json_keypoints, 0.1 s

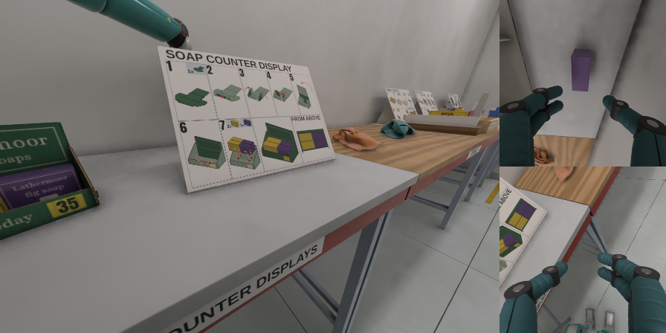R 481 -148 132, 55 33 -77, 11 -94 -33, 42, tips 0 -30 146, 12 29 147, -12 29 147. L 629 516 122, 23 -13 -97, 44 90 -1, 55, tips 0 37 145, 12 -36 146, -12 -35 146. Base. Head 32 21. Camera 183 48 156, 80 49 -35, 52 -85 0
{"right": {"points": [415.3, -187.8, 224.1, 478.0, -119.1, 142.2, 484.4, -177.0, 121.9], "thumb": [0.0, -29.9, 145.7], "index": [11.5, 28.7, 146.6], "middle": [-11.5, 28.9, 146.5]}, "left": {"points": [602.1, 530.9, 238.3, 645.8, 549.7, 121.8, 612.6, 481.9, 122.9], "thumb": [0.0, 37.0, 145.3], "index": [11.5, -35.7, 146.3], "middle": [-11.5, -35.5, 146.4]}, "base": [0.0, 0.0, 0.000], "head": [0.551, 0.359]}

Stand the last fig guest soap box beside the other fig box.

{"right": {"points": [414.3, -187.8, 224.5, 477.1, -119.0, 142.7, 483.6, -177.0, 122.3], "thumb": [0.0, -29.8, 145.6], "index": [11.5, 28.6, 146.5], "middle": [-11.5, 29.0, 146.4]}, "left": {"points": [600.6, 531.5, 238.8, 645.0, 551.0, 122.6, 611.8, 482.7, 123.3], "thumb": [0.0, 36.6, 145.3], "index": [11.5, -35.5, 146.3], "middle": [-11.5, -35.3, 146.5]}, "base": [-0.2, 0.1, 0.000]}
